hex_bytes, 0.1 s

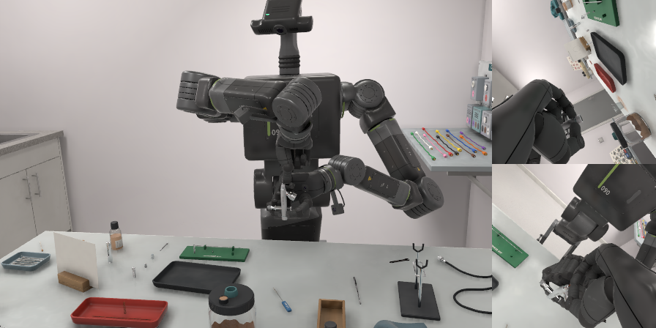R 74 279 938, -2 100 6, 5 -6 100, 0, tips 17 38 106, 19 51 108, 7 44 70, -10 41 62, -22 40 56. L 64 350 930, -37 24 -90, 92 0 -38, 0, tips 18 -35 106, 19 -55 108, 7 -45 63, -10 -43 56, -22 -42 51. Base. Camera 502, -1 24 97, 100 4 0

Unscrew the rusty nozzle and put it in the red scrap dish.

8008007F3800800800FFF800800800800800800800800800800800800800800800800800800800800800FFF800800800800800800800800800800800800800800800800800800
